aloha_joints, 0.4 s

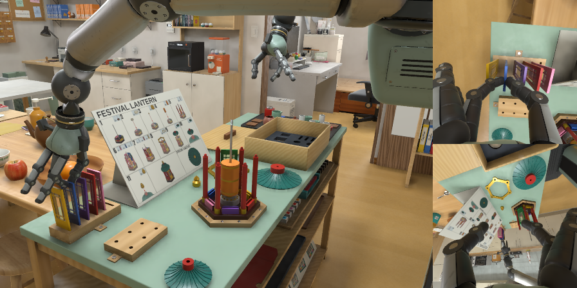R joints 125 76 -125 97 -71 33 -50, 503 -395 1127, 11 48 -87, -97 24 1, 59, tips 0 -39 145, 23 102 130, 0 37 146, -23 102 129. L joints 93 20 -129 51 -50 18 -142, 736 278 945, 21 1 -98, -4 -100 -1, 0, tips 0 9 145, 23 -92 138, 0 -7 146, -23 -90 139. Torso joints 841. Base. Camera 78 792 1310, 43 -84 -33, -89 -46 1
[1.631, 0.358, -2.256, 0.896, -0.881, 0.306, -2.482, 0.00, 0.000, 0.009, 0.145, 0.023, -0.092, 0.138, 0.000, -0.007, 0.146, -0.023, -0.090, 0.139, 2.189, 1.322, -2.175, 1.698, -1.232, 0.568, -0.877, 0.47, 0.000, -0.039, 0.145, 0.023, 0.102, 0.130, 0.000, 0.037, 0.146, -0.023, 0.102, 0.129, 0.841, 0.000, 0.000, 0.000]

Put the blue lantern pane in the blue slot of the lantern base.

[1.694, 0.380, -2.236, 0.950, -0.942, 0.307, -2.443, 0.00, 0.000, -0.009, 0.135, 0.023, -0.086, 0.142, 0.000, 0.019, 0.130, -0.023, -0.089, 0.139, 2.189, 1.323, -2.175, 1.698, -1.232, 0.568, -0.878, 0.47, 0.000, -0.039, 0.145, 0.023, 0.102, 0.130, 0.000, 0.037, 0.146, -0.023, 0.102, 0.130, 0.841, 0.000, 0.000, -0.001]
